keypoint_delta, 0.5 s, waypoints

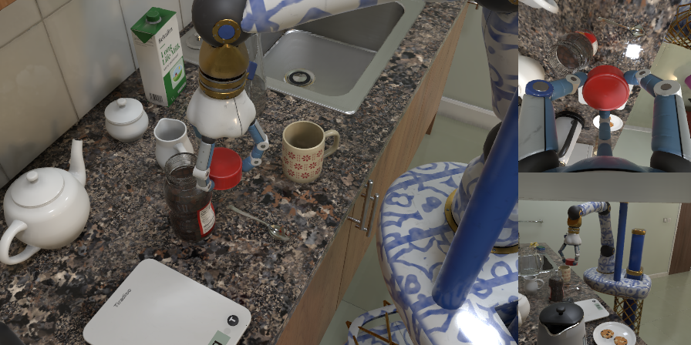R -70 582 547, -10 100 0, 61 6 -79, 57, tips 0 -35 145, 33 19 146, -32 19 146. Camera 796, -1 74 67, 100 2 0

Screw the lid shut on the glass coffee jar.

R449514548475493470490503533t500530487i461478477m539478479
